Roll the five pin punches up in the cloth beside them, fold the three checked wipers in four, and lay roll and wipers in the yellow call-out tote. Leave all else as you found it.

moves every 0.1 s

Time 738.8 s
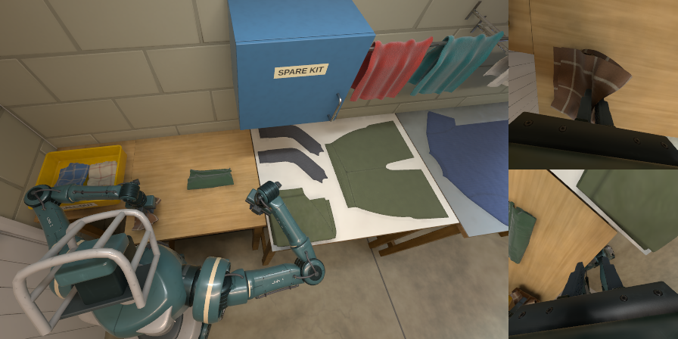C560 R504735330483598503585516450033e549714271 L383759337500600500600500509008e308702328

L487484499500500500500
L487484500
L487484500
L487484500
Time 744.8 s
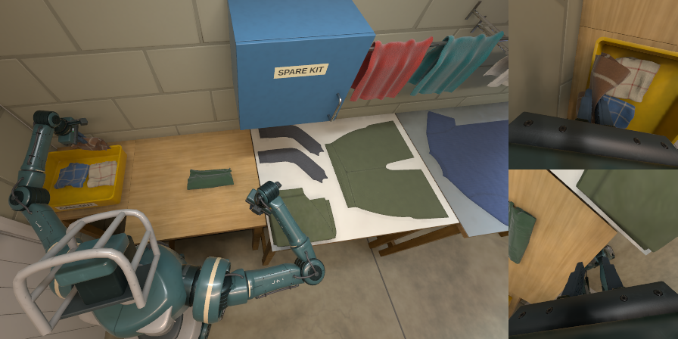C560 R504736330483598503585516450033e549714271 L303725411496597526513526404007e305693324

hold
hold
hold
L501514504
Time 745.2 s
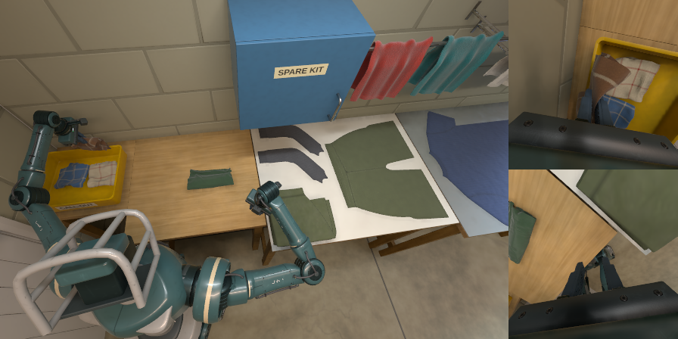C560 R504736330483598503585516450033e549714271 L303725411496597526513526404007e305693324

L501529507
L500534508
L499531507
L500525503
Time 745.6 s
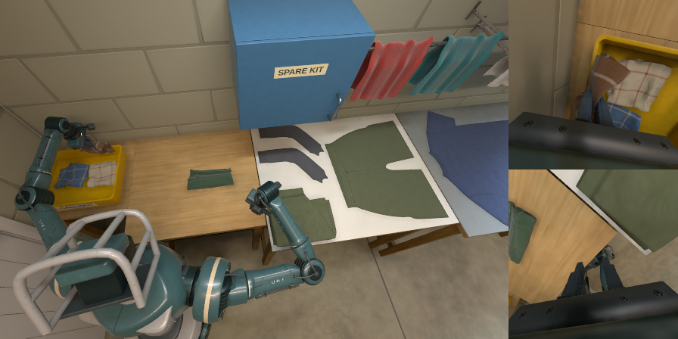C560 R504736330483598503585516450033e549714271 L304737414496597526513526404007e306698326

L500518498
L501511492e491502490
L502507486
L502504482
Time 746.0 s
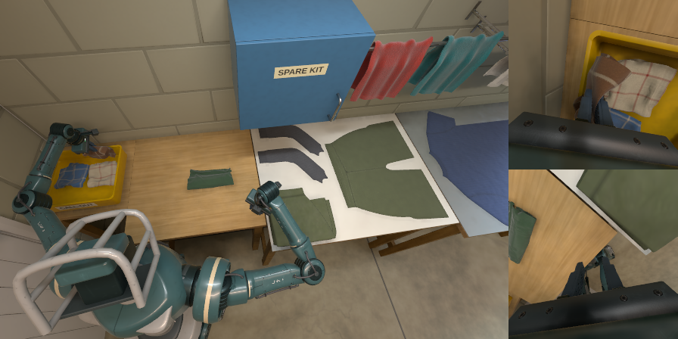C560 R504735330483598503585516450033e549714271 L304744412496597526513526404007e302700322

L503505480
L503506480
L503508480
L503509480
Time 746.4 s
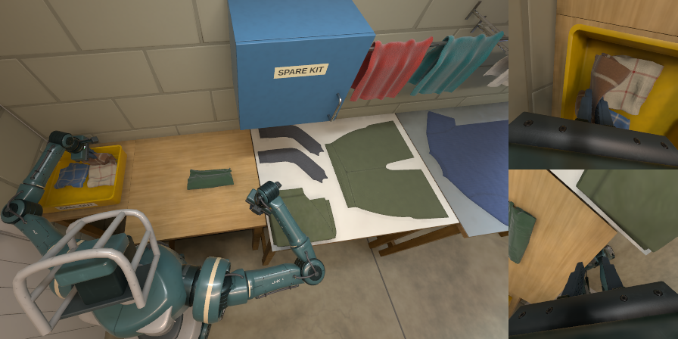C560 R504736330483598503585516450033e549714271 L305747402496596526513526404007e296702314

L503511481
L502513482499500499500
L502515483498500499500
L502515484497500500500
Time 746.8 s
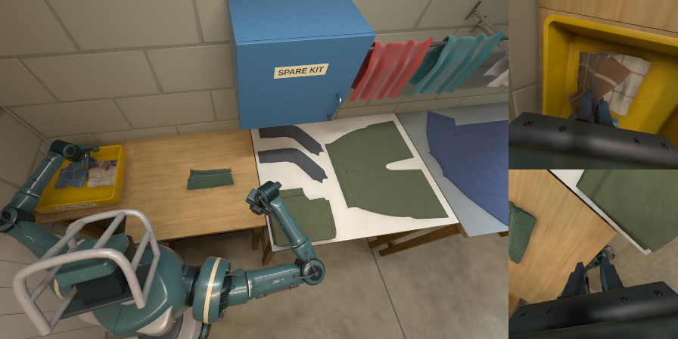C560 R504736330483598503585516450033e549714271 L306752394497597525513525404007e292703307

L503515485497500500500
L502516487497500499500
L502515488
L501515488498500500500
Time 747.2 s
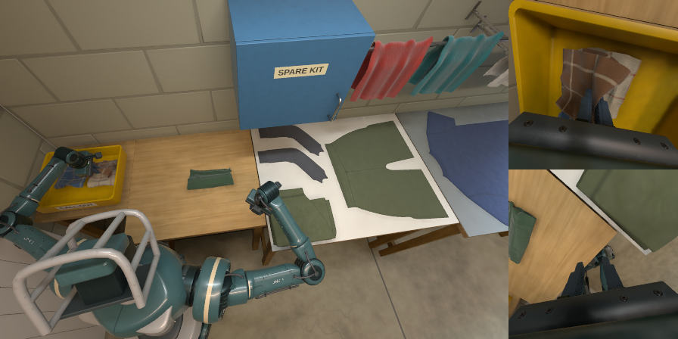C560 R504736330483598503585516450033e549714271 L307758389497598521514521403007e290704303

L502513490497501500500
L502513491
L501512492498500499500
L500509493497500499500
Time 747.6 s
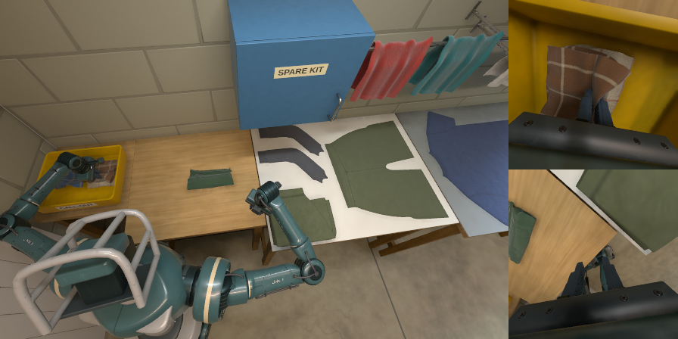C560 R504736330483598503585516450033e549714271 L308765384498598518513518403007e289705301

L500507495
L501504498499500500500
hold
L500500500
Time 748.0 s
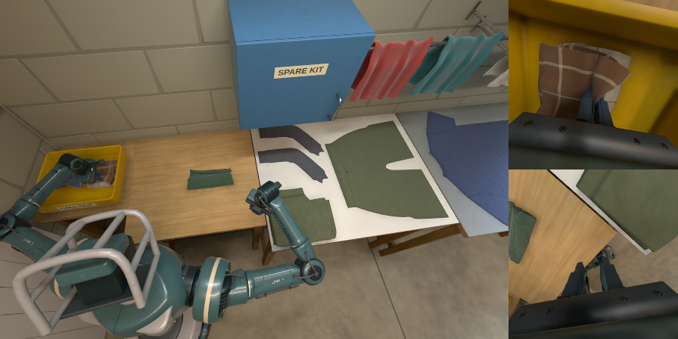C560 R504736330483598503585516450033e549714271 L308767383498599516513516402007e289705301

hold
hold
L501500496499500500500
L501500492498500500505
L501500492
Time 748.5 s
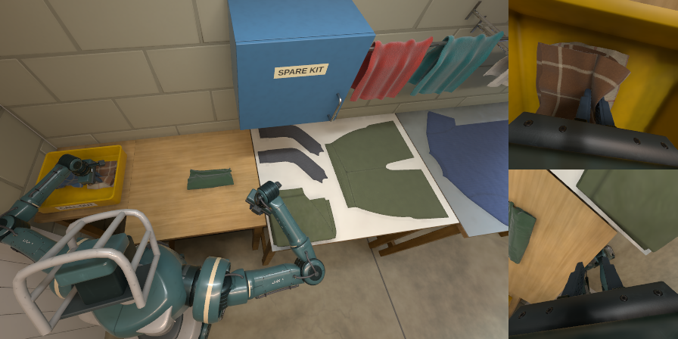C560 R504736330483598503585516450033e549714271 L308767381498599514514514402012e289705300

L501500495499500500508
L501500497
L501499497499500500508
L500499496
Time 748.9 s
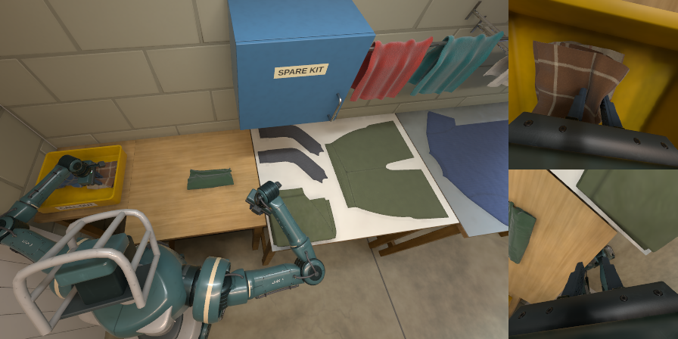C560 R504736330483598503585516450033e549714271 L308766379498599513513513402026e288705299

L500500496500500500509
L501500497
L501500497499500500509
L500500497
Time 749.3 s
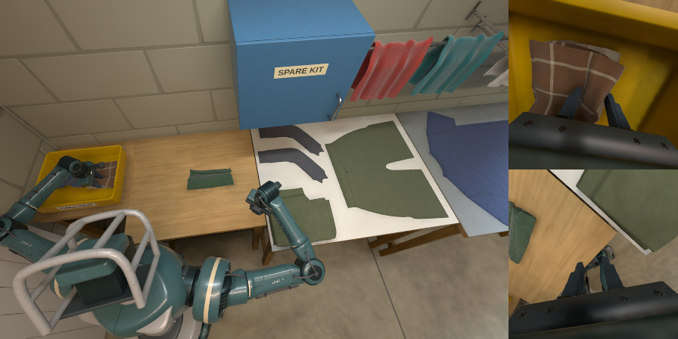C560 R504736330483598503585516450033e549714271 L309766377498599512514513402044e288705298

L500499497500500500504
L501495496
L501491496500500500504
L500489497
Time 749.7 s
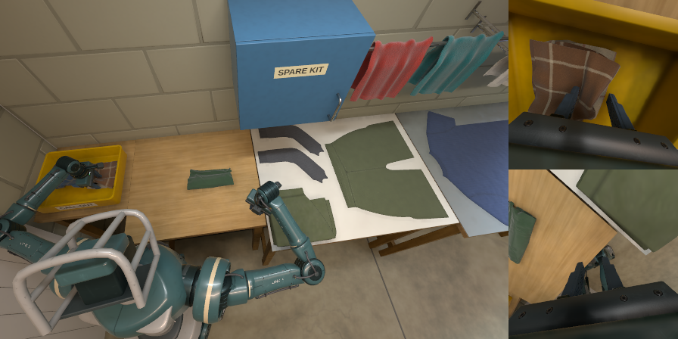C560 R504736330483598503585516450033e549714271 L309764376498599512514513402052e287705297

L499487497
L493478497
L486469498
L482465498
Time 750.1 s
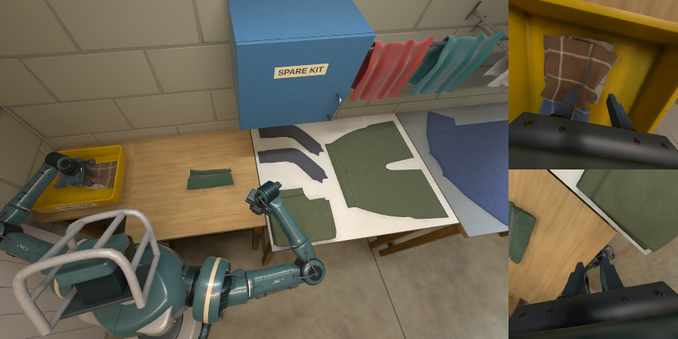C560 R504736330483598503585516450033e549714271 L305753375498599513514513402052e287703295

L483467498
L490480499
L496494500
hold
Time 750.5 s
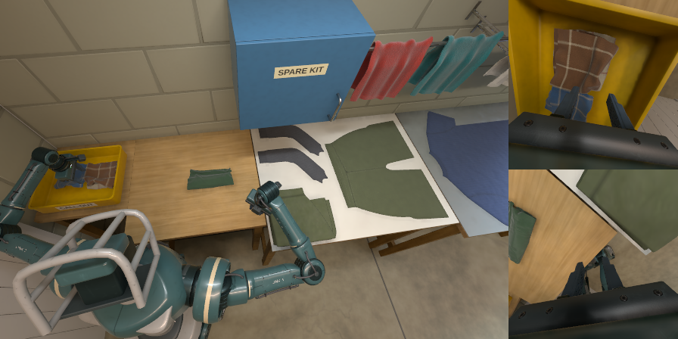C560 R504736330483598503585516450033e549714271 L301746375498599513514513402052e287702294

hold
L501500501499492499495
L501500501499485498490
L500501502499482498500
